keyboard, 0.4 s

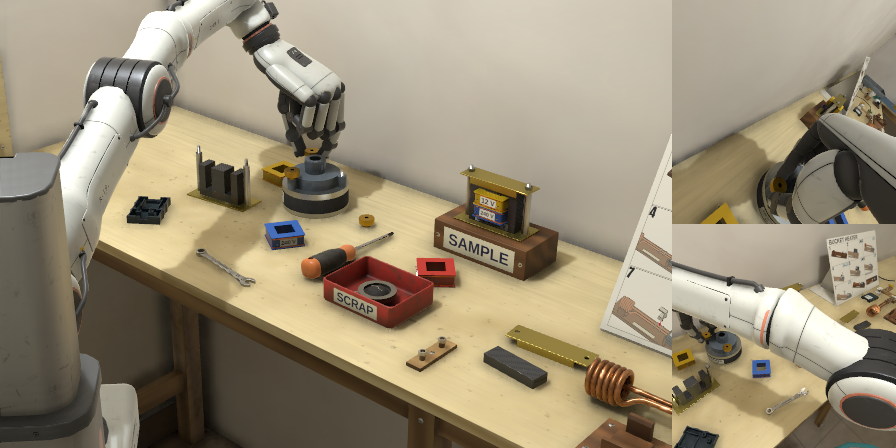R -37 713 1782, 0 100 1, 92 1 -39, 9, tips 21 45 177, 22 86 178, 10 64 89, -14 61 79, -31 59 72. Base. Camera 799, 0 43 90, 100 -1 0

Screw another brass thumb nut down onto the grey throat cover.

> d1 w1 q7 x1 thumb -2 -13 3 index -2 12 4
